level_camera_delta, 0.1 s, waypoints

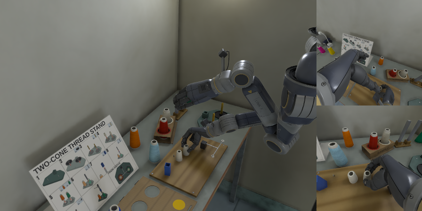R 118 827 963, -50 83 -25, -46 -1 89, 23, tips 15 26 124, 24 63 126, 6 64 125, -10 40 66, -22 39 59. L 114 512 875, -15 80 58, 98 4 19, 96, tips 15 12 123, 21 -106 124, 4 -106 125, -13 -107 122, -28 -104 102. Base. Camera 865, -1 53 85, 100 2 0

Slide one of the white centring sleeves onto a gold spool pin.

R500489500500501500482t501514498i499497499m500494499r500500497l501500497 L500500500500500500500 B500500500
